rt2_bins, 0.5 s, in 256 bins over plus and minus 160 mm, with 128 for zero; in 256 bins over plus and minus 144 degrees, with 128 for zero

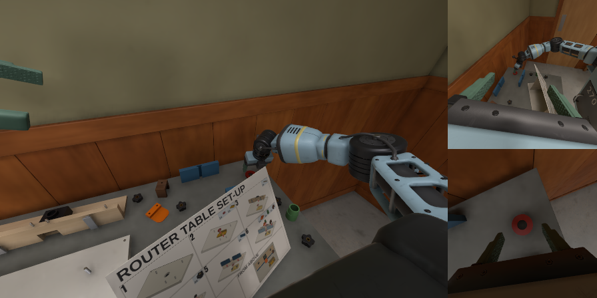R 615 -368 63, 34 -4 -94, -15 -99 -1, 78. L 400 140 526, 25 -88 -40, -96 -17 -21, 110. Base. Camera 106 -30 592, 77 -28 -57, -34 -94 0

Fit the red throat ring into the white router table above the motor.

0 142 127 95 128 128 128 74 128 128 128 128 128 128 0 128 128 128
